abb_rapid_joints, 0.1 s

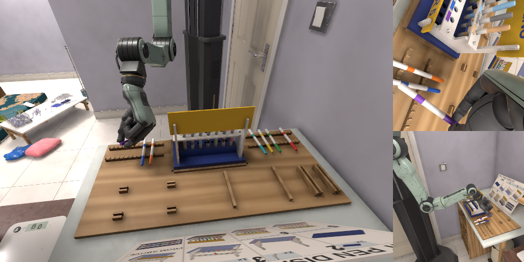R joints -54 8 102 3 -74 -82, 430 440 123, 70 1 -72, -41 83 -38, 0, tips 19 43 148, 22 67 150, 8 53 78, -13 50 69. Torso joints 788. Base. Camera 453 913 489, -39 -68 -62, -86 51 -1
MoveAbsJ [-54.0,8.1,101.9,2.7,-73.5,-82.1], vmax, fine, tool0;
g_MoveTo 0.0;
Set_thumb [18.9,42.8,148.4];
Set_index [21.8,67.3,150.4];
Set_middle [8.4,53.4,77.9];
Set_ring [-13.2,50.3,68.8];
Set_torso [788.0];
Set_base [0.0,0.0,0.0];

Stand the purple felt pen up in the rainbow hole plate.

MoveAbsJ [-60.4,3.0,107.4,-8.2,-67.3,-72.8], vmax, fine, tool0;
g_MoveTo 0.5;
Set_thumb [19.9,49.0,146.6];
Set_index [22.8,60.6,148.4];
Set_middle [8.4,53.4,78.0];
Set_ring [-13.2,49.9,69.7];
Set_base [0.0,-0.1,0.0];
